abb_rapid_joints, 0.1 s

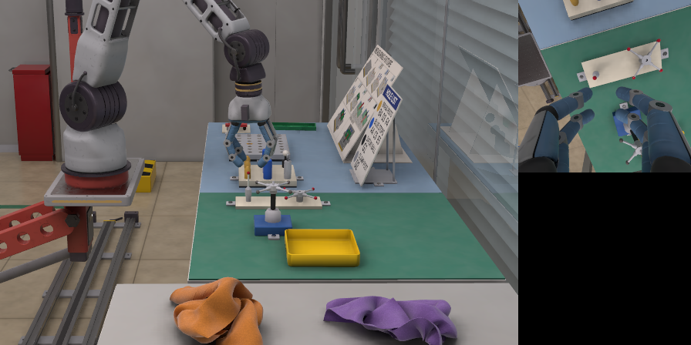R joints 33 15 118 4 46 -22, 677 -236 1002, 5 3 -100, 97 -24 4, 33, tips 19 -25 146, 18 24 146, -18 24 146, -18 -24 147. Torso joints 399. Camera 639 -2116 1534, 3 96 -29, 100 -3 1
MoveAbsJ [32.9,14.6,118.1,4.3,45.9,-22.1], vmax, fine, tool0;
g_MoveTo 32.9;
Set_thumb [18.7,-24.6,146.4];
Set_index [18.4,24.4,146.5];
Set_middle [-18.4,24.1,146.4];
Set_ring [-18.4,-24.1,146.7];
Set_torso [398.6];

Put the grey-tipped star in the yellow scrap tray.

MoveAbsJ [37.6,15.2,114.7,11.2,46.8,-15.2], vmax, fine, tool0;
g_MoveTo 33.1;
Set_thumb [18.8,-24.3,146.1];
Set_index [18.4,24.5,146.4];
Set_middle [-18.4,24.4,146.5];
Set_ring [-18.4,-24.5,146.8];
